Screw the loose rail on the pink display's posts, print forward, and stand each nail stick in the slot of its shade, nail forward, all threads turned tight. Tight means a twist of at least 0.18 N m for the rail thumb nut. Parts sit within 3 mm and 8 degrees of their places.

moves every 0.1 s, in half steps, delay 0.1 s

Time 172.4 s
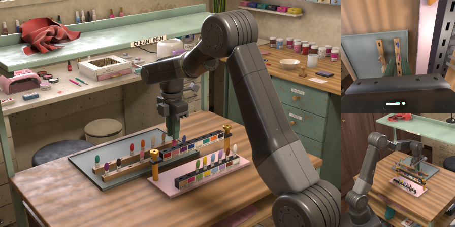C523 R498662572500600500560500420019e534560497

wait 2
R501512497
R501524497
R502534499
R502536499
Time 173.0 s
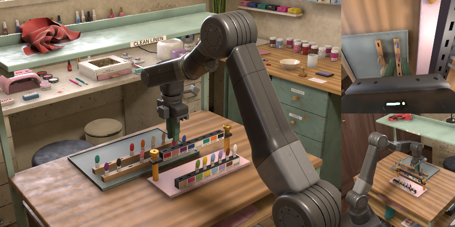C523 R498665572500600500560500420019e533561498

R502530499
R501520497
R501510497
hold
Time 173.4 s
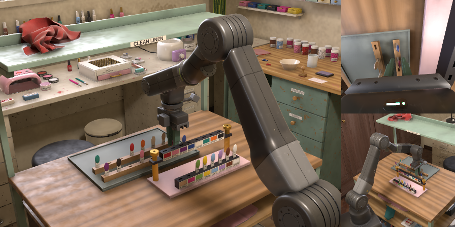C523 R498671572500600500560500420019e531563500

hold
R502498499498500501481
hold
hold
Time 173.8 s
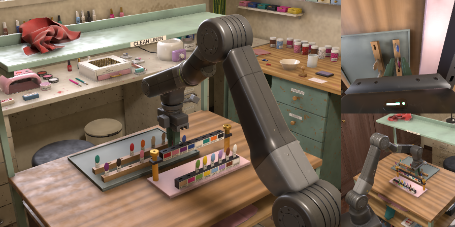C523 R498672572500600500560500420019e531563501

hold
hold
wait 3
R501474497
R503448497502500499500
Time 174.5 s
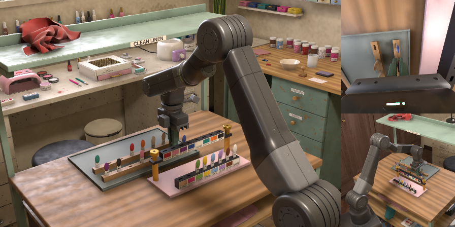C523 R498672572500600499560500420005e531563501

R505434490
R506434479
R511434458
R516438440
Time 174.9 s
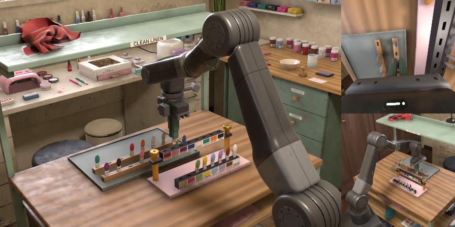C523 R499659570500600500560500420005e535558495

R519444426
R521454419498502501500
R523466416
R523480416
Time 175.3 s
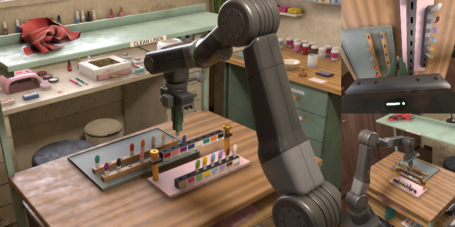C523 R502647555500600500560500420005e543549481

R521500417
R521520419
R521540425
R518556435
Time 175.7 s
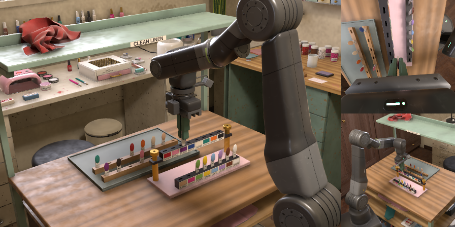C523 R507647537500600500560500420005e551543468

R511562452500502500500
R507558470
R504540486
R503522497
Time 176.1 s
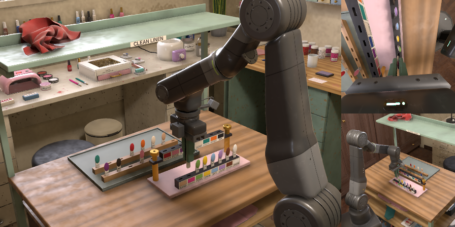C523 R509660526500600500559500419005e550543466

R502508499
R500502500
R500500500
hold
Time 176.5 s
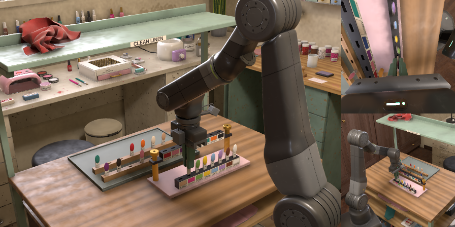C523 R510663525500600500559500419005e549544467

hold
R502500499
R502502499
R502506499
R502508499
R502510499
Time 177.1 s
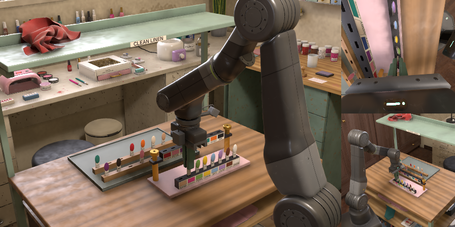C523 R510664525500600500559500419005e548544468

R502510499
R500510500
R500510500
R502510499
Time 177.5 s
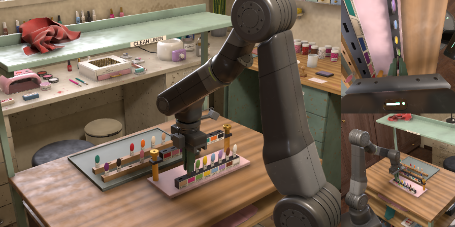C523 R510667526500600500559500419005e547545470

R502508499
R502506499
R501502497500500500514
hold
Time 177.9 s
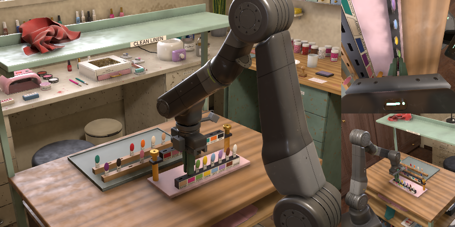C523 R510668526500600500559500419005e546545470

R502500499
hold
hold
hold
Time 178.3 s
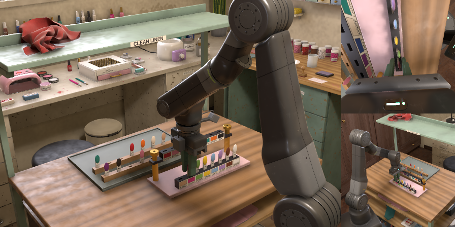C523 R510669526500600500559500419019e546545470

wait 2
R502480499
R502460499
R501450497
R500448500
